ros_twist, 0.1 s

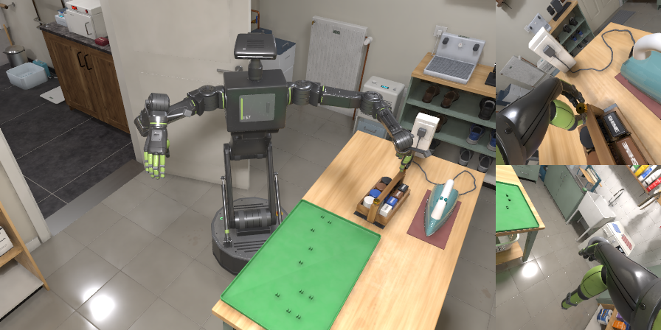R 521 -396 350, 0 0 -100, 99 -16 0, 96, tips 15 -12 123, 21 106 124, 4 106 125, -13 107 122, -28 104 102. L 398 616 135, 1 -2 -100, 68 -73 2, 18, tips 16 -29 124, 24 -63 125, 6 -62 125, -10 -43 56, -22 -42 51. Base. Camera 1633 -233 1256, -76 10 -64, 12 99 0

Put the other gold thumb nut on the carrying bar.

right_twist: {linear: {x: 0.000, y: 0.000, z: 0.000}, angular: {x: 0.00, y: 0.00, z: 0.00}}
right_gripper: {position: 0.096}
right_thumb: {thumb_x: 0.000, thumb_y: 0.000, thumb_z: 0.000}
right_index: {index_x: 0.000, index_y: 0.000, index_z: 0.000}
right_middle: {middle_x: 0.000, middle_y: 0.000, middle_z: 0.000}
right_ring: {ring_x: 0.000, ring_y: 0.000, ring_z: 0.000}
right_little: {little_x: 0.000, little_y: 0.000, little_z: 0.000}
left_twist: {linear: {x: 0.000, y: 0.000, z: 0.000}, angular: {x: 0.00, y: 0.00, z: 0.00}}
left_gripper: {position: 0.004}
left_thumb: {thumb_x: 0.000, thumb_y: 0.000, thumb_z: 0.000}
left_index: {index_x: 0.000, index_y: 0.000, index_z: 0.000}
left_middle: {middle_x: 0.000, middle_y: 0.000, middle_z: 0.000}
left_ring: {ring_x: 0.000, ring_y: 0.000, ring_z: 0.000}
left_little: {little_x: 0.000, little_y: 0.000, little_z: 0.000}
cmd_vel: {linear: {x: 0.000, y: 0.000}, angular: {z: 0.00}}
